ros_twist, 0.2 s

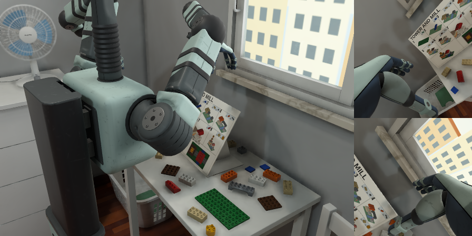R 557 77 429, 0 0 -100, 100 0 0, 81, tips 13 -10 103, 18 89 104, 3 90 105, -11 90 102. L 276 428 405, 0 0 -100, -100 0 0, 81, tips 13 10 103, 18 -89 104, 3 -90 105, -11 -90 102. Base. Camera -312 -743 792, 56 71 -43, 78 -63 -1

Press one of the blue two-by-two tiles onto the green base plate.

right_twist: {linear: {x: -0.002, y: 0.003, z: 0.001}, angular: {x: 0.00, y: 0.00, z: 0.00}}
right_gripper: {position: 0.081}
right_thumb: {thumb_x: 0.000, thumb_y: 0.000, thumb_z: 0.000}
right_index: {index_x: 0.000, index_y: 0.000, index_z: 0.000}
right_middle: {middle_x: 0.000, middle_y: 0.000, middle_z: 0.000}
right_ring: {ring_x: 0.000, ring_y: 0.000, ring_z: 0.000}
left_twist: {linear: {x: 0.000, y: 0.002, z: -0.002}, angular: {x: 0.00, y: 0.00, z: 0.00}}
left_gripper: {position: 0.081}
left_thumb: {thumb_x: 0.000, thumb_y: 0.000, thumb_z: 0.000}
left_index: {index_x: 0.000, index_y: 0.000, index_z: 0.000}
left_middle: {middle_x: 0.000, middle_y: 0.000, middle_z: 0.000}
left_ring: {ring_x: 0.000, ring_y: 0.000, ring_z: 0.000}
cmd_vel: {linear: {x: 0.160, y: 0.245}, angular: {z: 0.59}}
